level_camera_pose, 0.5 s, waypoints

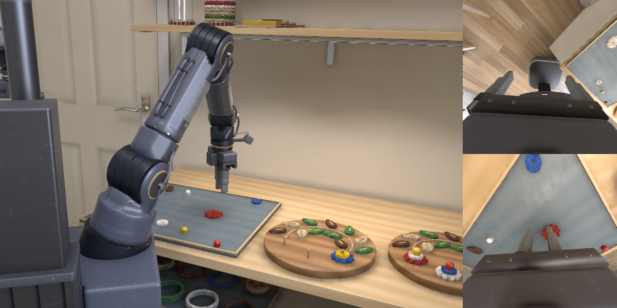R -22 497 1328, 0 100 -1, 46 -1 -89, 27. L -593 291 1271, 0 100 0, 97 0 23, 110. Base. Camera 582, 0 28 96, 100 -2 0
R495624582500600499546499411027 L352573568500600500597500523110 B500500500

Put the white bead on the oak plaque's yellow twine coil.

R467628612500600500546500411027
